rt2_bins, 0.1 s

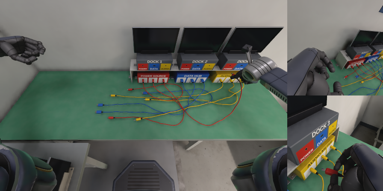R 564 -501 948, 45 11 -88, 23 -97 -1, 2, tips 18 34 106, 19 57 108, 6 45 62, -10 42 56, -22 42 51. L 479 385 1140, -16 -81 -56, -98 19 0, 12, tips 18 -28 107, 17 -66 108, 6 -43 74, -10 -40 66, -21 -39 59. Base. Head 0 54. Camera 106 0 1411, 59 0 -81, 0 -100 0

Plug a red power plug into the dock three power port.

0 136 124 127 128 128 117 254 128 128 128 128 128 128 128 128 128 128 128 128 128 128 128 128 128 128 128 128 128 224 128 128 128 128 128 128 128 128 128 128 128 128 128 128 128 128 128 128 128 128
